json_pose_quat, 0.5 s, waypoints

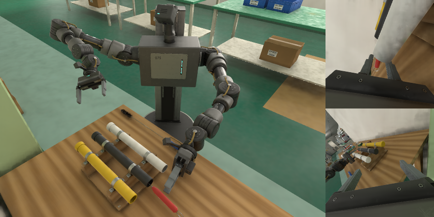R 509 -342 136, 93 24 -29, 15 -95 -29, 110. L 891 13 75, 88 -46 -13, -18 -5 -98, 36. Camera 1232 7 689, -76 -3 -64, -4 100 0
{"right": {"position": [0.509, -0.342, 0.136], "rotation": [0.162, -0.803, 0.022, -0.573], "gripper": 0.110}, "left": {"position": [0.891, 0.013, 0.075], "rotation": [0.301, -0.430, 0.618, -0.585], "gripper": 0.036}}

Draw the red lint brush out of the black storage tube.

{"right": {"position": [0.509, -0.341, 0.135], "rotation": [0.163, -0.803, 0.022, -0.573]}, "left": {"position": [0.917, -0.007, 0.071], "rotation": [0.302, -0.430, 0.615, -0.588]}}
